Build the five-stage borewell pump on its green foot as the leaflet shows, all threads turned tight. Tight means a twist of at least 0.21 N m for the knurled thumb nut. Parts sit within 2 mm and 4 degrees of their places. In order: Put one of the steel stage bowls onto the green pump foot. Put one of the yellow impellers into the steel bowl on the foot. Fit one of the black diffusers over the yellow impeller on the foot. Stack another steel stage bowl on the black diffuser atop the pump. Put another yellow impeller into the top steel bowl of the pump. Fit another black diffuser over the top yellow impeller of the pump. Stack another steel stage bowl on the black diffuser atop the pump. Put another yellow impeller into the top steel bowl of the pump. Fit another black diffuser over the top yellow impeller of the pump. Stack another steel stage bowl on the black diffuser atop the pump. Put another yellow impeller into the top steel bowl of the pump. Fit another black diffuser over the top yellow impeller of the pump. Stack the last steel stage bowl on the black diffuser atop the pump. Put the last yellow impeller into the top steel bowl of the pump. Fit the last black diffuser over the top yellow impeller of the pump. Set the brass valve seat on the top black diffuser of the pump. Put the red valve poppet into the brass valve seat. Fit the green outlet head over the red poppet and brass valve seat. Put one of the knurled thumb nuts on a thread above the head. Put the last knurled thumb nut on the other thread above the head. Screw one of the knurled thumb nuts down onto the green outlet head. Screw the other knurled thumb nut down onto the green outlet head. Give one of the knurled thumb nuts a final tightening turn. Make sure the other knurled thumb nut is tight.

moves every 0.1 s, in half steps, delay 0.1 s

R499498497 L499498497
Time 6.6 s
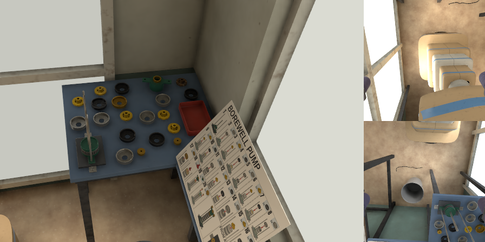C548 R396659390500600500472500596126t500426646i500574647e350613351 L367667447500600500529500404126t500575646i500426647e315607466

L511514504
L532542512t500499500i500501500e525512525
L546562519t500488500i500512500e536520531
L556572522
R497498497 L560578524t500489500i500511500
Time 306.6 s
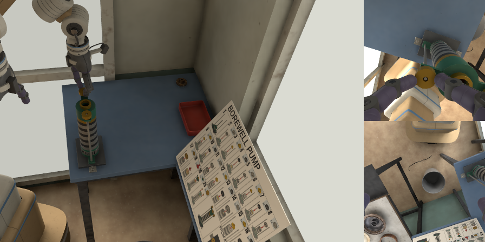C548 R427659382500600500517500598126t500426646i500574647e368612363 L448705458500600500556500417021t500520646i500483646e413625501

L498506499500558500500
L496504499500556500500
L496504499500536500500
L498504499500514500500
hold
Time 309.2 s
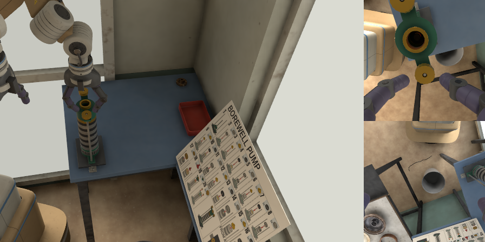C548 R428659382500600500517500598126t500426646i500574647e368612363 L454702435500600500597500524035t500526646i500474647e418625477

L496496499500478500500
hold
hold
hold
hold
L496512501t500499500i500502499
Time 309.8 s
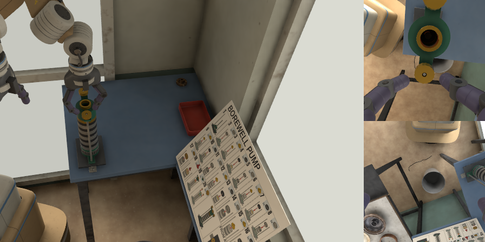C548 R428659382500600500517500598126t500426646i500574647e368612363 L454702435500600500591500541035t500526646i500474647e418625477

L496522501t500495500i500506499
L498516499i500506500
Lt500495500
Lt500495500i500505500
Lt500495500i500505500
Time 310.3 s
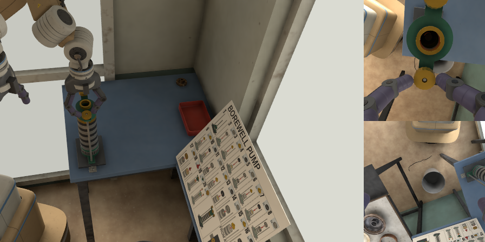C548 R428659382500600500517500598126t500426646i500574647e368612363 L454705435500600500591500541025t500521646i500480647e420627478

Lt500499500i500502500
Lt500494498i500509497
hold
Lt500492498i500510497
Lt500493498
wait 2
L496500499
L496504499
L498508499500506500500
L498508499500540500500
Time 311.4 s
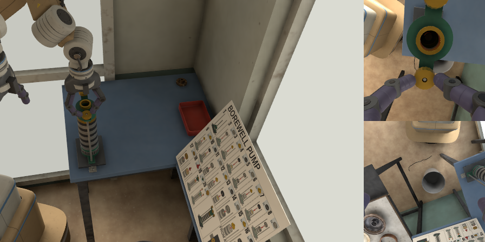C548 R427659382500600500517500598126t500426646i500574647e368612363 L454705435500600500591500541021t500519646i500482647e420627478

L496506499500576500500
L496504499500594500500t500492497i500511496
L498502499500600500500t500490497i500512496e486486491
L497500497500598500500i500514495
L494498498500596500500t500489496i500515495e494496494
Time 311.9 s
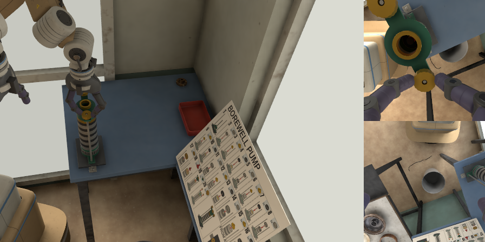C548 R428659382500600500517500598126t500426646i500574647e368612363 L455706435500600500595500468022t500520646i500481647e416624477

L496498499500594500500t500488496i500517494
L496498499500598500500t500486495i500517494e503502499
L496498501500598500500i500519493e506504502
L492498498500590500500t500485494i500519492
L494498498500556500500t500484494i500520492
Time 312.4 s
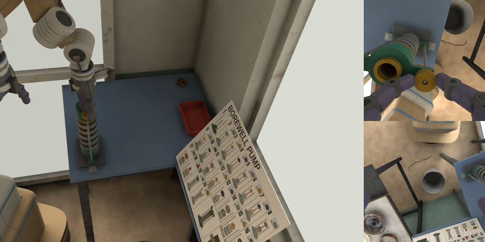C548 R428659382500600500517500598126t500426646i500574647e368612363 L455706435500600500534500406021t500520646i500482647e416623477

Lt500483493i500522491
L497498501500504500500
Lt500481493i500524490
Lt500480492i500525489
L496496501t500485494i500520492
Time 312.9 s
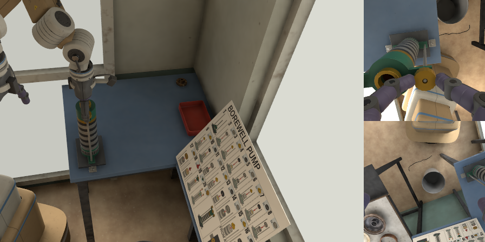C548 R428659381500600500517500598126t500426646i500574647e368612363 L454706435500600501518501402021t500520646i500482647e415623477

L496492501t500495498i500507498
L496488501t500501500i500499500
Lt500503500i500497500
Lt500504500i500495500
Li500494500
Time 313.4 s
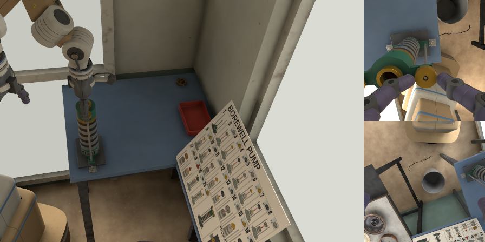C548 R427659382500600500517500598126t500426646i500574647e368612363 L454705435500600501518501402028t500524647i500479647e415622477

L501498498500492500500i500496500
L499498497500454500500t500500499
L496498499500420500500
L497498501500440500500
L498498499500478500500
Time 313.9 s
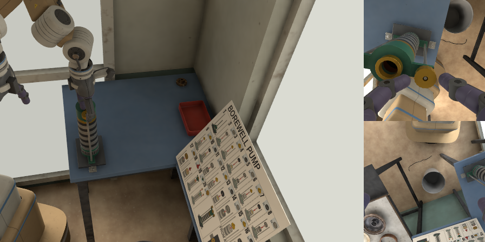C548 R428659382500600500517500598126t500426646i500574647e368612363 L454705435500600500555500417033t500525646i500476647e417624478

hold
Lt500496500i500506499
Li500506500
Lt500496500
Lt500496500i500505500
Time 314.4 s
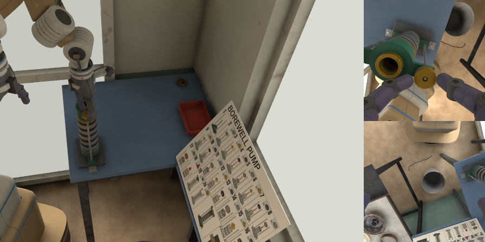C548 R428659382500600500517500598126t500426646i500574647e368612363 L454705435500600500556500417024t500521646i500481647e417625477

Lt500499500i500502499
Lt500490497i500516494
Lt500482492i500528486
Lt500486495i500520492
Lt500492497i500513495
Lt500495498i500513495
Lt500494498i500514495
Lt500493498i500515494
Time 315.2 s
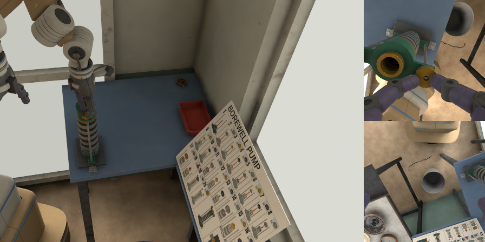C548 R427659382500600500517500598126t500426646i500574647e368612363 L454705435500600500556500417012t500515644i500486645e417624477

Lt500492497i500516493
Lt500491496i500518492
hold
L498506499t500489496i500520491
L498510499500504500500t500489495i500521490
L498510499500526500500t500488495i500522490
L499510497500548500500t500487494i500523489
L499510497500560500500t500486494i500524488
L499510497500558500500t500485493i500526487
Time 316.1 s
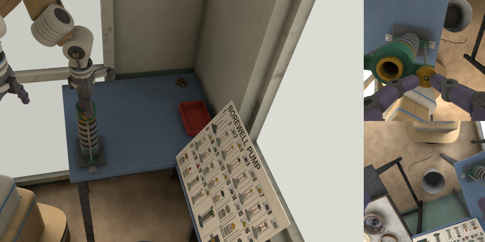C548 R427659382500600500517500598126t500426646i500574647e368612363 L454705435500600500536500407012t500515644i500486645e416623477

L497510497500536500500
L497510497500514500500t500484493i500528486
Lt500483492i500529485
Lt500482492i500530484
L497510497500506500500
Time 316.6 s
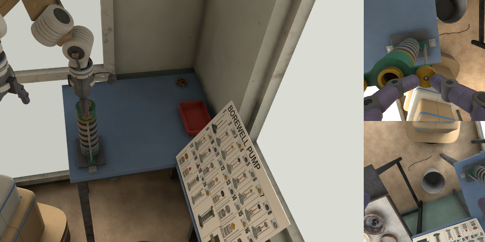C548 R427659382500600500517500598126t500426646i500574647e368612363 L454705435500600500515500401012t500515644i500486645e415623477

L497510497500528500500t500481490i500532482e510510501
L497510497500550500500e513512500
L497510497499562502500t500479489i500534480
L497510497499560502500
L495510496500538500500
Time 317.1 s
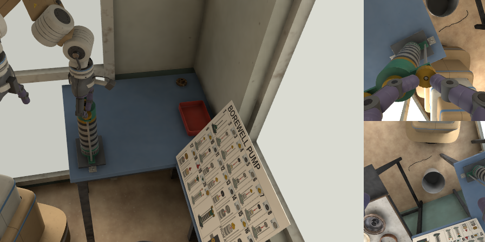C548 R428659382500600500517500598126t500426646i500574647e368612363 L455705435500600500476500403012t500515644i500486645e415623477

hold
hold
L495502496
L495496496t500486494i500525488
Lt500499499i500506497
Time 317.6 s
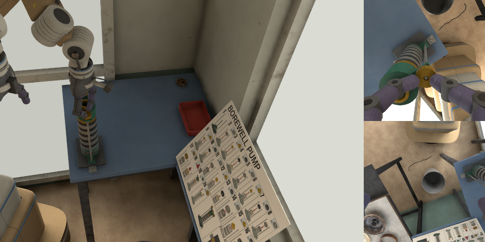C548 R428659382500600500517500598126t500426646i500574647e368612363 L455705435500600500471501404012t500515644i500486645e415623477

L495494496t500509502i500491501
L495488496t500513502i500487501
L496482501500502500500i500485502e502500501
L491482522t500505501i500492501e506502521
L485484546i500498500e500500544
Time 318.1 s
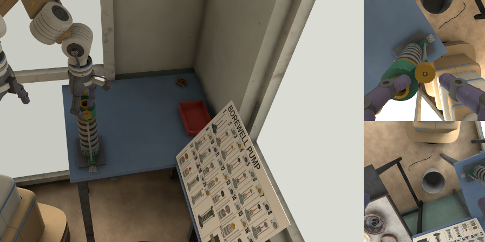C548 R427659381500600500517500598126t500426646i500574647e368612363 L454702437500600500470500405037t500527646i500473646e414622479

L479488571i500501500
L474494584
L474500580e494510576
L479504563
L488502536
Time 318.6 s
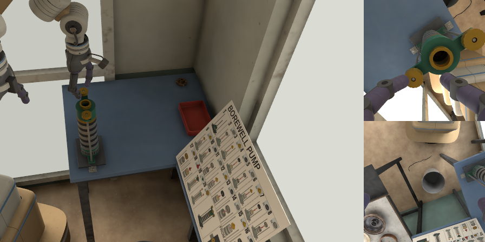C548 R427659382500600500517500598126t500426646i500574647e368612363 L448701457500600500469500405036t500527646i500474646e412623499

hold
hold
L497498497
hold
hold
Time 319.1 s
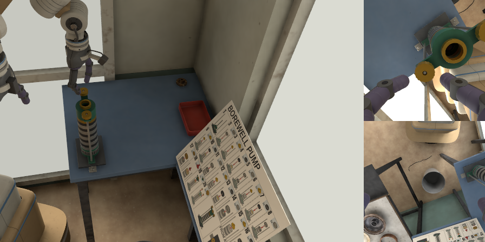C548 R428659381500600500517500598126t500426646i500574647e368612363 L448701458500600500470500405036t500527646i500474646e411623500

hold
L498498499
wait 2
L497498497
hold
L497504497t500497499i500503499
L496518499t500492498i500510498
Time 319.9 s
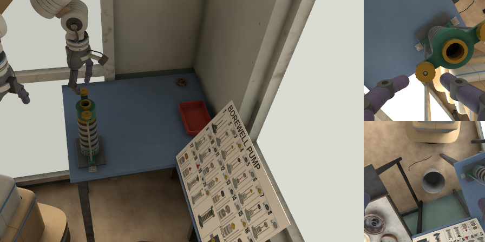C548 R428659382500600500517500598126t500426646i500574647e368612363 L448702458500600500470500405035t500526646i500474646e412623500

L498520499t500495500i500504500
L498510499t500497501i500503501
Lt500502501i500502501
Li500504501
Li500504500
Lt500498500i500501500
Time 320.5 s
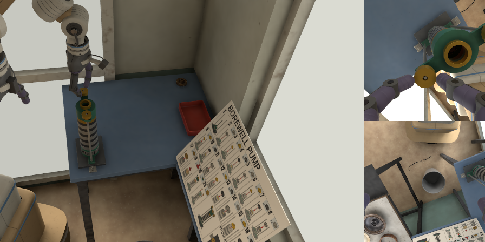C548 R428659382500600500517500598126t500426646i500574647e368612363 L448705459500600500470500405025t500523646i500482647e413625501

Lt500488496i500516494
Lt500479492i500527487
Lt500480492i500528486
Lt500485495i500521491
hold
Li500520491
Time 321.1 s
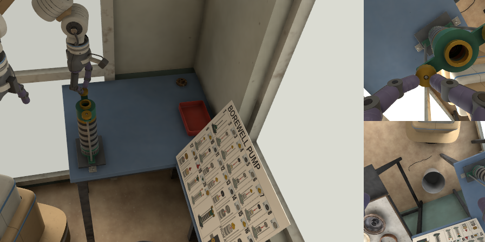C548 R428659382500600500517500598126t500426646i500574647e368612363 L448705459500600500470500405011t500514644i500486645e413624501

Lt500489495i500521490
Lt500488495i500522489
L497504497t500487494i500524488
L497508497
L499510497500512500500t500486494i500526487
L499510497500530500500t500485493i500527486
L497510497500532500500t500484492i500528485
hold
Lt500483492i500530484
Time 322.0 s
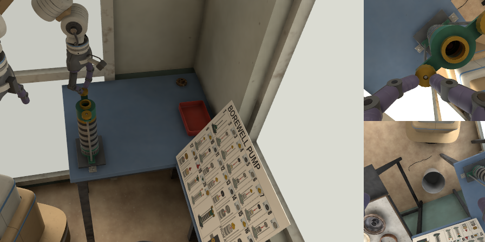C548 R427659382500600500517500598126t500426646i500574647e368612363 L448705459501600500455500411011t500514644i500486645e412624501

L497510497502504501500t500482491i500531483
Lt500481491i500532482
Lt500480490i500533481
L497510497499516502500i500534480
L497510497499538502500
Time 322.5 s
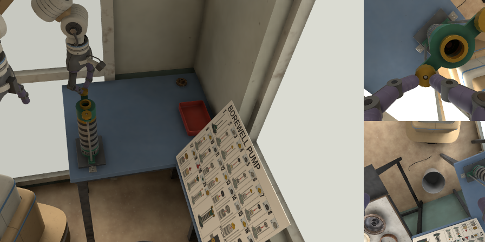C548 R427659382500600500517500598126t500426646i500574647e368612363 L448705459500600501455501411011t500514644i500486645e412624500

L497510497500540500500
L497510497500522500500
hold
hold
L497502497t500482491i500531482
L497496497t500493497i500516493
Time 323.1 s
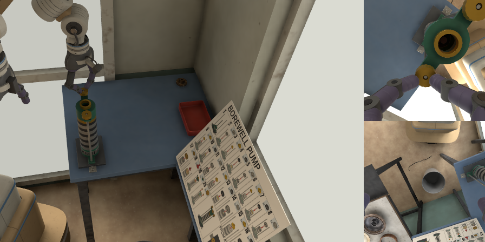C548 R427659382500600500517500598126t500426646i500574647e368612363 L448705459500600500437500422012t500514644i500486645e412624500

L495494496500504500500t500506501i500497500
L495492496t500510502i500490501
L495478496t500516503i500483502
L496462499t500508502i500489502
L489446494t500507500i500491500
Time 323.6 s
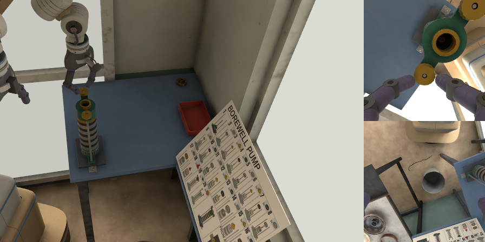C548 R428659382500600500517500598126t500426646i500574647e368612363 L448702458500600500436500423035t500527646i500475646e410622500

L478434491i500496500
L467428485
L464434482t500501500
L475460487
L489484494
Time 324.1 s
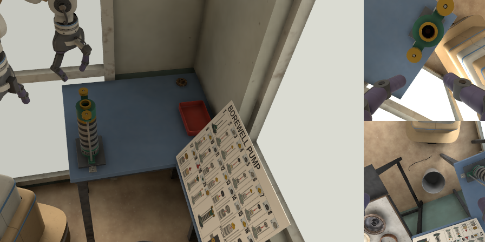C548 R427659382500600500517500598126t500426646i500574647e368612363 L442685455501600500436500423044t500531646i500470647e401615496

hold
hold
hold
hold
hold
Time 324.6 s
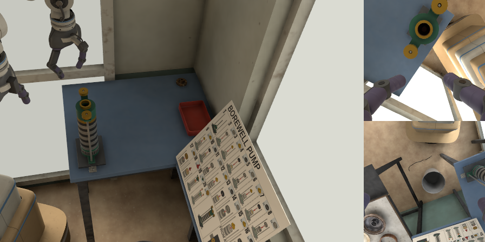C548 R428659382500600500517500598126t500426646i500574647e368612363 L441685455500600500436500423044t500531646i500470647e401615496

hold
hold
hold
hold
hold
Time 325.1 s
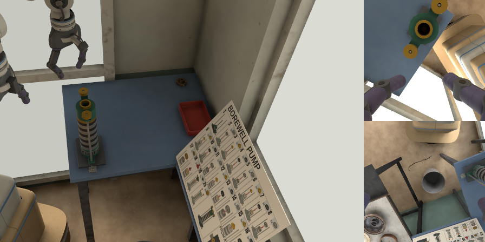C548 R428659382500600500517500598126t500426646i500574647e368612363 L441685455500600500436500423044t500531646i500470647e401615496

hold
hold
hold
hold
hold
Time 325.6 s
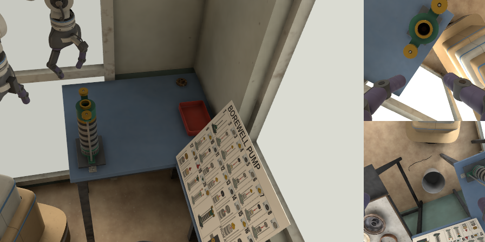C548 R428659382500600500517500598126t500426646i500574647e368612363 L441685455500600500436500423044t500531646i500470647e401615496

done
